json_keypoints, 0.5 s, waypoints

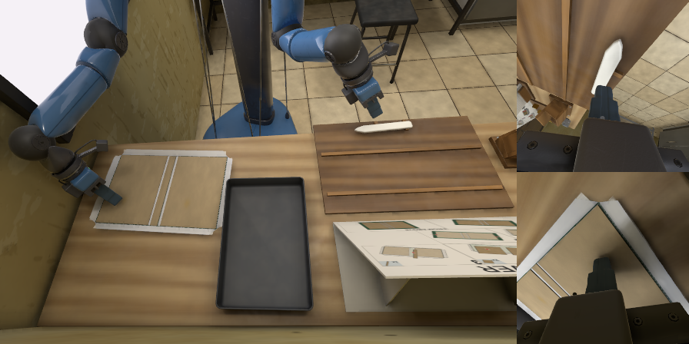R 691 -116 16, 10 32 -94, -27 -90 -34, 0. L 285 506 82, -4 55 -84, -87 -43 -23, 0. Base. Camera 807 391 620, -43 -22 -88, -30 95 -9
{"right": {"points": [679.5, -154.7, 129.2, 693.8, -106.8, 19.7, 688.4, -124.9, 12.9]}, "left": {"points": [290.7, 440.3, 181.9, 276.7, 501.7, 79.3, 294.2, 510.2, 84.0]}, "base": [0.0, 0.0, 0.000]}

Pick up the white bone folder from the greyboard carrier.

{"right": {"points": [680.3, -154.5, 128.0, 694.6, -106.7, 18.4, 689.2, -124.7, 11.7]}, "left": {"points": [305.7, 480.6, 141.9, 244.5, 555.6, 64.9, 300.6, 577.0, 64.5]}, "base": [0.0, 0.1, 0.000]}
